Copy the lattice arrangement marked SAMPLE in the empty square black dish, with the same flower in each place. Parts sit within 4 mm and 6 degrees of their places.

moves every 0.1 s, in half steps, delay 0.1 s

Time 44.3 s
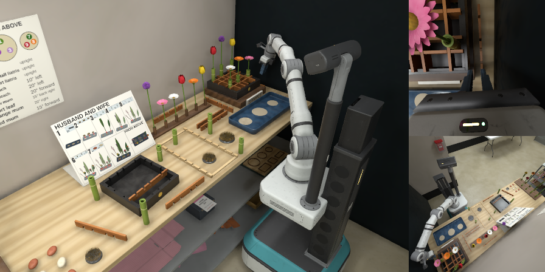C535 R593736738480597516566501575018e607677635

R502534507
hold
R499500502
hold
R500502500
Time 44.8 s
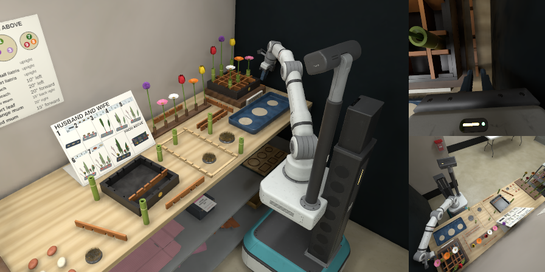C535 R593740739481597517566500575018e607679636

hold
hold
hold
R498520499
R498540499
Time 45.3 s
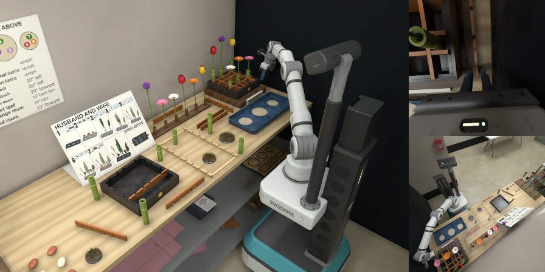C535 R593741739481597517566500575018e607678636

R498552499
R500550500
R500544500
R500536500
R500518500
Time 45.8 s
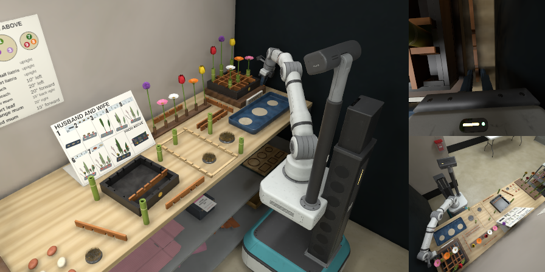C535 R593753739481597517566500575018e607680637

R501506498
hold
R500500500500500500482
hold
hold
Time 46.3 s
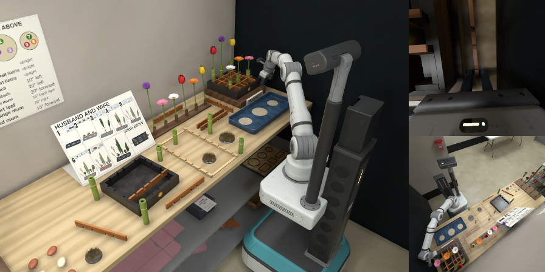C535 R593754739481597517566500575009e607680637

hold
hold
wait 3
R500472500
R501444498
R500422494
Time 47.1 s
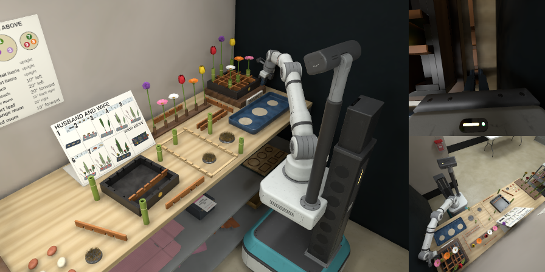C535 R593749739481597517566500575007e607679637

R500420489500504500500
R500420477498510499500
R500422460498518499500
R499428432496530499500
R501434404495540496500
